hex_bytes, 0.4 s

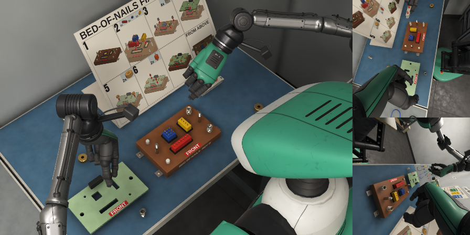R 37 1015 866, -43 89 14, -38 -4 -92, 21, tips 15 22 124, 15 73 125, 6 43 74, -10 40 66, -21 39 59. L -159 971 575, 10 80 -59, -10 -58 -81, 19, tips 15 -23 124, 15 -70 125, 6 -44 75, -10 -40 66, -21 -39 60. Camera 1156, -1 80 61, 100 1 0

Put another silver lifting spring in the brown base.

800800800800800800C7C80080080080080080080080080080080080080080080085276F8D299E616AA5CE7800800800800800800800800800800800800800800800
